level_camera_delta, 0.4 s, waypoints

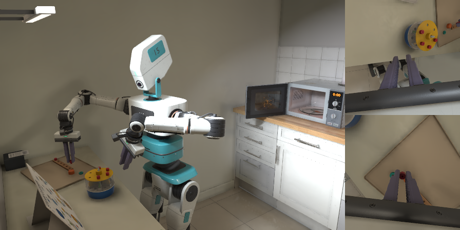R -593 665 1476, 0 100 0, -100 0 4, 16. L -234 556 1170, -34 87 37, -59 -50 63, 20. Base. Camera 778, -1 27 96, 100 3 0

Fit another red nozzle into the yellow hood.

R593467384499500500485 L500500500500500500500 B500500500
